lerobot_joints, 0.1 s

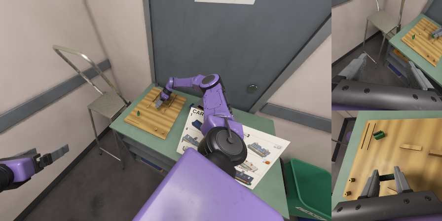R joints 95 65 49 60 138 70 -92, 551 -469 83, 26 57 -78, 65 -70 -29, 36. L joints 144 54 44 129 75 36 30, 503 100 327, 57 -48 -67, -65 -76 0, 94. Torso joints 834. Base. Head -49 49. Camera 102 -59 707, 43 -49 -75, -75 -66 0
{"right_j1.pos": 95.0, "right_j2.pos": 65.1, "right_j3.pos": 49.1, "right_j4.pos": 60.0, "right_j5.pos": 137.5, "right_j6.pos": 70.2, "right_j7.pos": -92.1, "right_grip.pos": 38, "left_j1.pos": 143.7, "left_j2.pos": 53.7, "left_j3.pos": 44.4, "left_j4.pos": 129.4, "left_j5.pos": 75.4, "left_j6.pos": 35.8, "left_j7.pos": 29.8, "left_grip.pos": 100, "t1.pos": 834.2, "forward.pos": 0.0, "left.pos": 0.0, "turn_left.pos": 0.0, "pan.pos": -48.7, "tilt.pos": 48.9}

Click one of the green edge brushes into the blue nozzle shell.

{"right_j1.pos": 95.2, "right_j2.pos": 70.9, "right_j3.pos": 48.3, "right_j4.pos": 59.7, "right_j5.pos": 138.9, "right_j6.pos": 73.9, "right_j7.pos": -89.0, "right_grip.pos": 0, "left_j1.pos": 143.7, "left_j2.pos": 53.6, "left_j3.pos": 44.4, "left_j4.pos": 129.4, "left_j5.pos": 75.3, "left_j6.pos": 35.9, "left_j7.pos": 29.9, "left_grip.pos": 100, "t1.pos": 834.2, "forward.pos": -0.1, "left.pos": 0.0, "turn_left.pos": 0.0, "pan.pos": -48.7, "tilt.pos": 48.9}
